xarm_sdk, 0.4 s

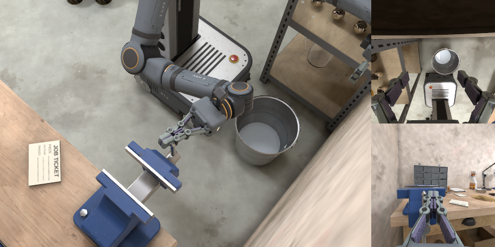R 400 -595 992, -19 -95 25, -98 19 0, 0. L 623 76 715, 0 0 -100, 0 -100 0, 106. Camera 631 -816 1795, -26 32 -91, 75 66 2
right.set_servo_cartesian([399.8, -594.5, 992.2, -1.0, -75.3, 79.9])
right.set_gripper_position(0)
left.set_servo_cartesian([622.9, 76.1, 714.6, -179.9, 0.1, 0.0])
left.set_gripper_position(850)

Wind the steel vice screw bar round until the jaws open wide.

right.set_servo_cartesian([421.2, -594.8, 998.3, -0.3, -75.0, 79.4])
left.set_servo_cartesian([623.6, 75.1, 714.0, -179.9, 0.1, 0.0])
